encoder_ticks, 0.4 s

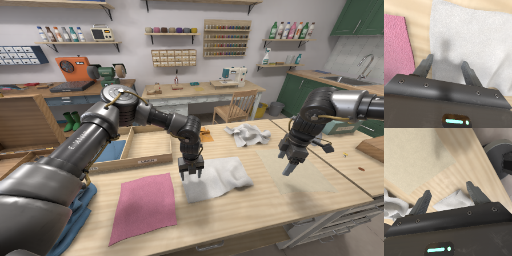R joints 118 27 -127 90 -66 24 66, 577 -276 1012, 0 0 -100, -99 11 0, 86. L joints 101 13 -116 101 -64 6 20, 505 112 898, 0 0 -100, 40 -92 0, 69. Torso joints 734. Base. Camera 137 20 1448, 80 19 -57, 23 -97 0
3385,2359,605,3076,1291,2324,2803,86,3200,2197,723,3196,1315,2118,2279,69,734,0,0,2048

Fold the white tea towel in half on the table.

3386,2360,606,3080,1291,2322,2806,86,3174,2195,722,3177,1315,2101,2334,69,734,0,0,2048
